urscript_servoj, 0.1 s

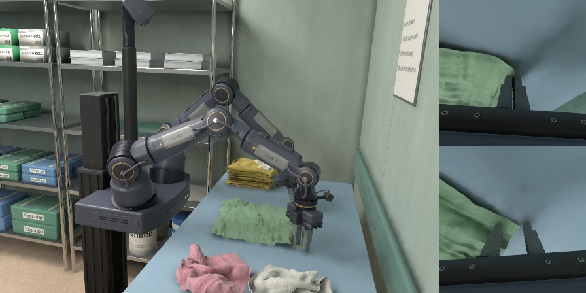R joints -18 71 -43 51 21 67 -52, 650 -185 856, 0 -1 -100, 70 -71 1, 32. L joints -30 58 -42 84 54 38 78, 611 92 873, 30 -31 -90, 90 40 17, 2. Torso joints 513. Base. Camera 664 -1243 1409, -25 94 -24, 96 27 3
servoj([-0.3223, 1.2336, -0.7484, 0.8858, 0.3739, 1.1617, -0.9145]) # right
rq_move(181) # right
servoj([-0.5313, 1.0145, -0.7268, 1.4736, 0.9341, 0.6639, 1.3586]) # left
rq_move(250) # left
set_torso([0.513])
set_base([0.000, 0.000, 0.0000])

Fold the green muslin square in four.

servoj([-0.3204, 1.2379, -0.7467, 0.8841, 0.3744, 1.1587, -0.9138]) # right
rq_move(247) # left
